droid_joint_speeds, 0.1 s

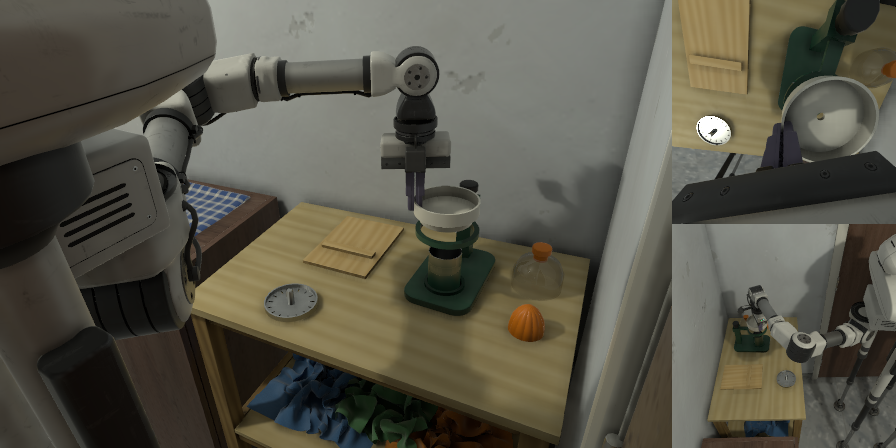R joints -45 106 86 104 74 89 93, 722 -73 193, 0 -1 -100, 47 -88 1, 2. Torso joints 626. Base. Camera 43 -417 593, 69 53 -50, 58 -81 -7

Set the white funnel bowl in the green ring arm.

[0.00, 0.00, 0.00, 0.00, 0.00, 0.00, 0.00, 1.00, 0.000, 0.000, 0.000, 0.00]
